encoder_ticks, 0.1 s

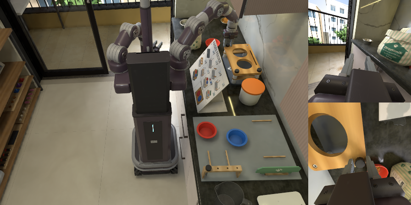R joints 53 44 17 69 0 50 126, 362 -586 129, -1 0 -100, -3 100 0, 38. L joints -30 67 39 76 1 -92 0, 530 -78 52, 88 -48 0, -48 -88 0, 36. Torso joints 766. Base. Camera -1107 -26 1260, 64 1 -77, -4 -100 -4
2646,2551,2236,2833,2043,2619,3482,38,1706,2806,2496,2910,2061,1004,2046,36,766,0,0,2048

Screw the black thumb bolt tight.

2644,2548,2239,2836,2043,2615,3194,38,1706,2806,2496,2910,2061,1004,2046,36,766,0,0,2048
